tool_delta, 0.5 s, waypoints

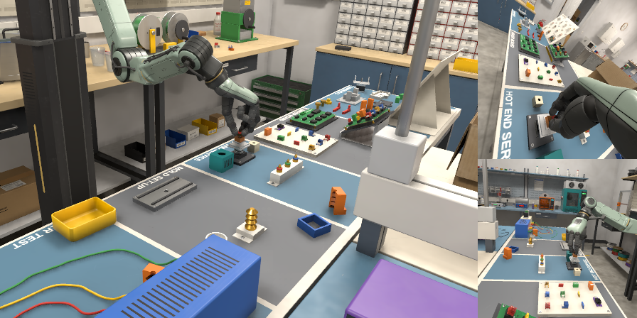R 30 439 1171, 6 100 1, 96 -6 27, 5, tips 20 42 149, 31 66 150, 9 67 150, -13 50 68. Camera 1412, 3 41 91, 100 -6 0

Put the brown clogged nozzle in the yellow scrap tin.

R500501497500506416495t500513496i498494498m500495498r500501499
